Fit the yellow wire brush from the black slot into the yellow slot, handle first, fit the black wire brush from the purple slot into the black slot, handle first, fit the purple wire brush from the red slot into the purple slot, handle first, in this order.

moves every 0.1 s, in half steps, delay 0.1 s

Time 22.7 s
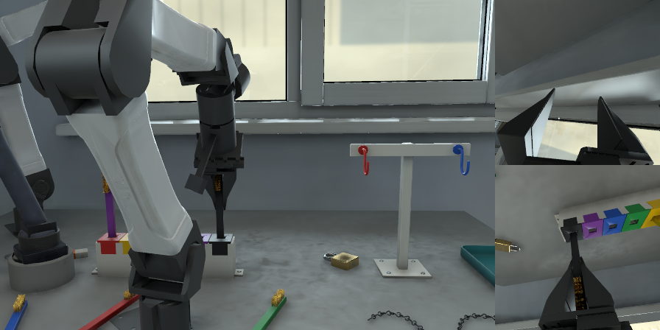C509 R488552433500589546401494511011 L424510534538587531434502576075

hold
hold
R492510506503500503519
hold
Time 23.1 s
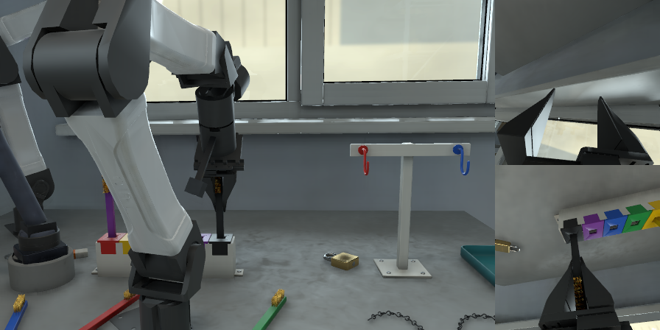C509 R488553433500588547401494511011 L424510534538587531434502576075

hold
hold
R489500496502498505500
R483498477500496509500
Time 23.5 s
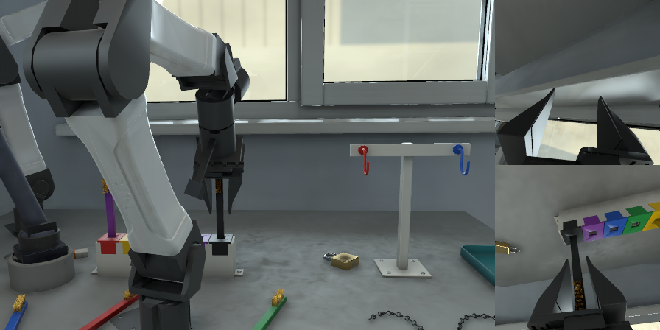C509 R488553433500588547401494511030 L424510534538587531434502576075

R479496452497494512500
R477494429496494511500
R477494408
R473496394
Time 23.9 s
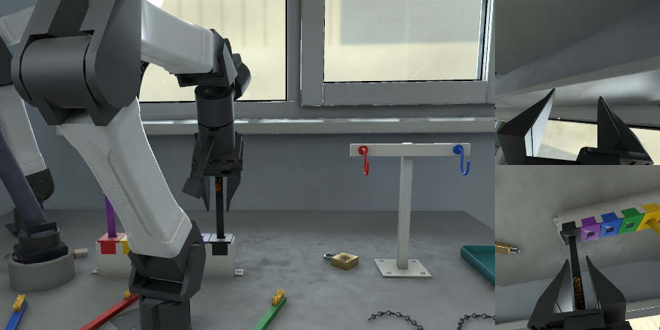C509 R487551429499587549401492511030 L424510534538587531434502576075

R463500396487496506500
R448504407482498504500
R428502431481498502500
R407494458481502497500
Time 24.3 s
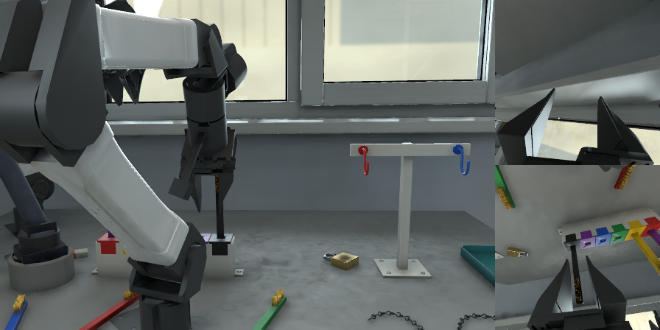C509 R482549418497587549400493507030 L424510534538587531434502576075

R395488481485508496497
R393484495489518494500
R396476507497530493500
R394476518499536492500
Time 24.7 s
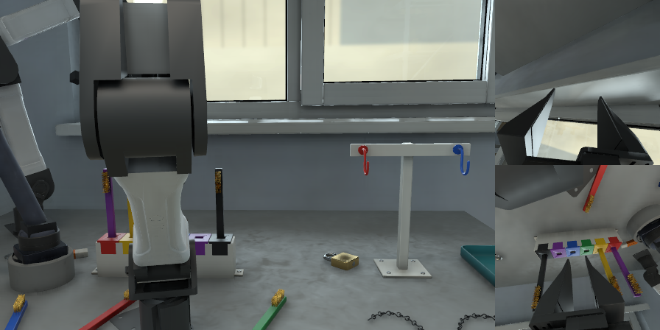C509 R463547415492590543400494495027 L424510534538587531434502576075

R392480522501536493497
R394480523
R409482521505532496500
R433486517
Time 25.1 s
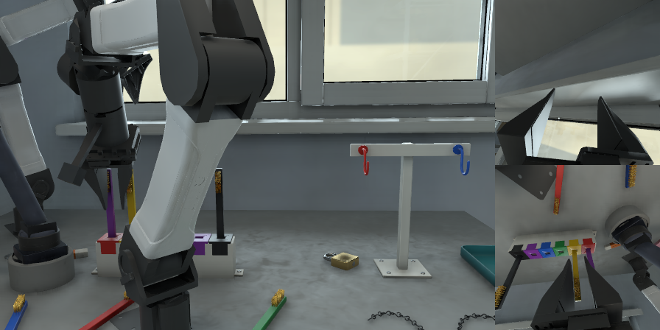C509 R447546417497591541400497500024 L424510534538587531434502576075

R460488513
R484490509
hold
hold
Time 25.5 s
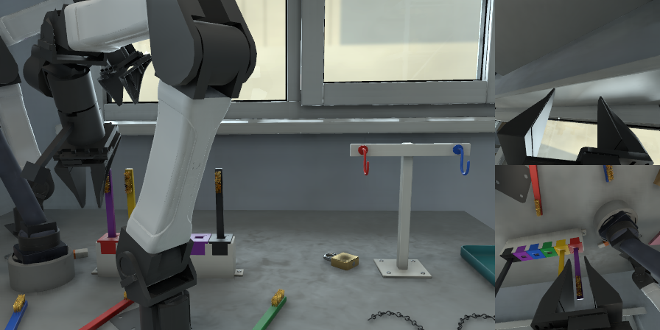C509 R439545419500591542400496508024 L424510534538587531434502576075

hold
hold
R491490515503500503500
R484490529504498509500
R483492547504500509500
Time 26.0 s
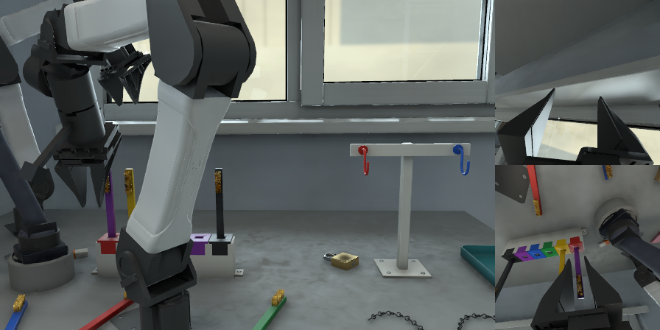C509 R440545419501591542401496510024 L424510534538587531434502576075

R485492566504500509500
R486494576504500509500
R488496582506500508500
R486496578
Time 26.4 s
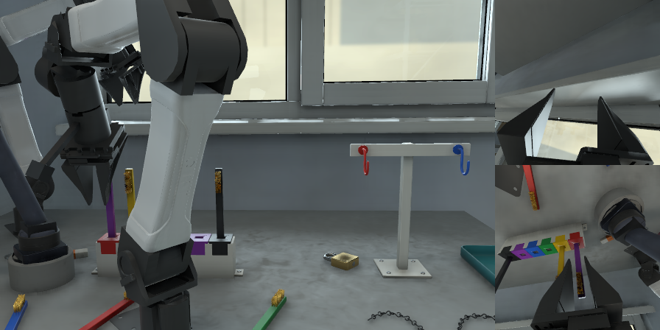C509 R441546425502591542401496514024 L424510534538587531434502576075

R486496572
R484494562
R485492550
hold
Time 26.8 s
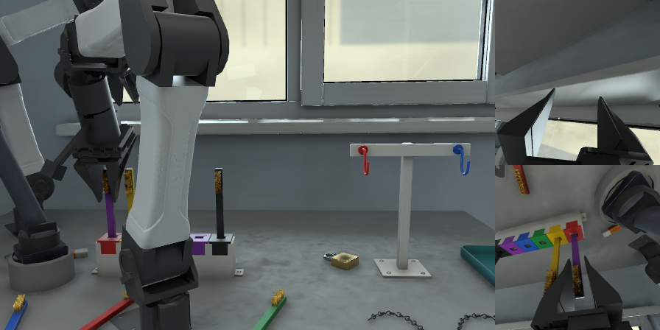C509 R441547434502591542401496515024 L424510534538587531434502576075

hold
hold
hold
R487490519
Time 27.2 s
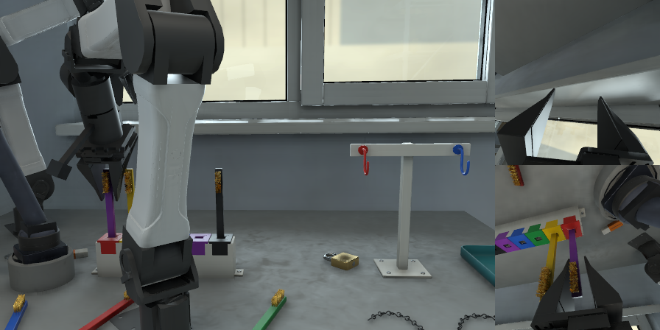C509 R441547435501590543401495514024 L424510534538587531434502576075

R487490519504496505476
hold
hold
hold
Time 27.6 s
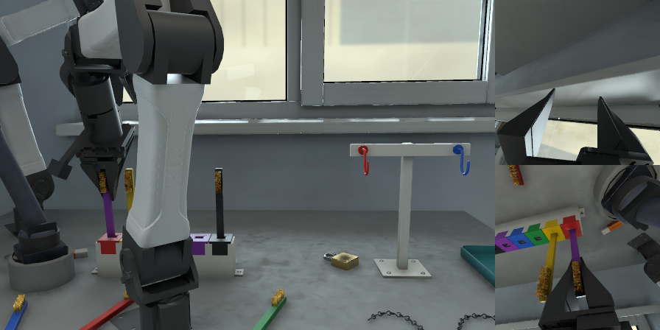C509 R441547436501590543401495513011 L424510534538587531434502576075

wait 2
R492484508499498503500
R498474501496498500500
R499452498493496499500
R501432497493496499500
R501416497489496500500
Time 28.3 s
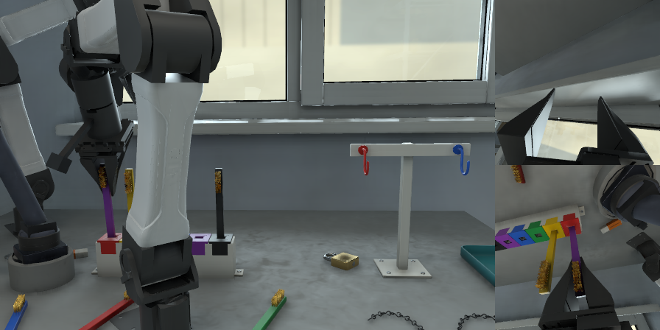C509 R441544436502591542401496512011 L424510534538587531434502576075

R500408496487496501500
R496416480486498502500
R495432459484500503500
R512460429487502499500
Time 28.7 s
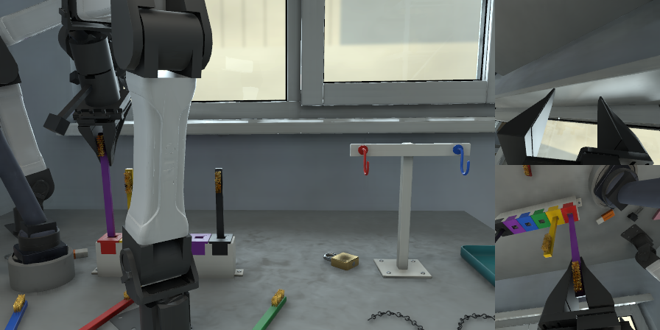C509 R441530437501591541401495512011 L424510534538587531434502576075

R540488403486504493500
R571504399484502494500
R600508410487498499500
R615506445497494503500
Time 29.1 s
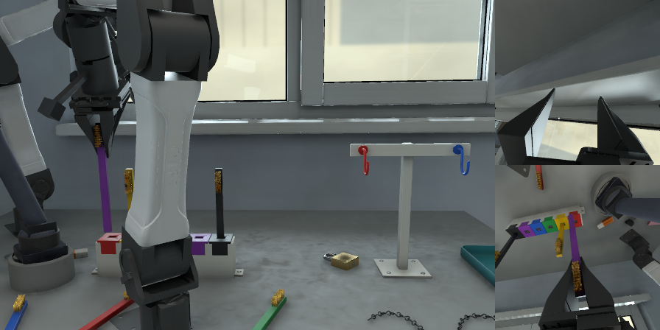C509 R445527428501593538401497512011 L424510534538587531434502575075

R611506479508486508500
R591508497517472508500
R568506511526460508500
R548504525532454508500
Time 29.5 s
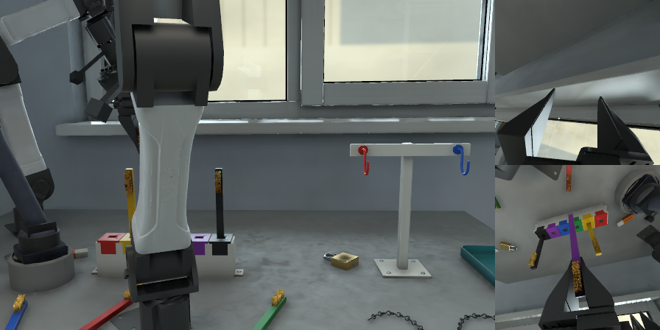C509 R464529423500592540401494514011 L424510534538587531434502576075

R535500535531454506500
R525494548526462504500
R518488555519472503500
R510490552512480503500
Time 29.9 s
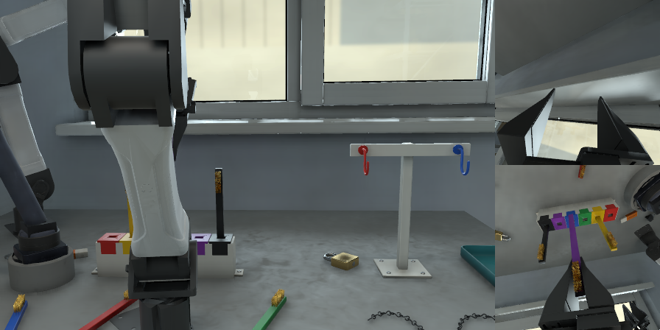C509 R470529425494588548400491503011 L424510534538587531434502576075

R504494544
R500490535508490503500
hold
R500484520507496501500
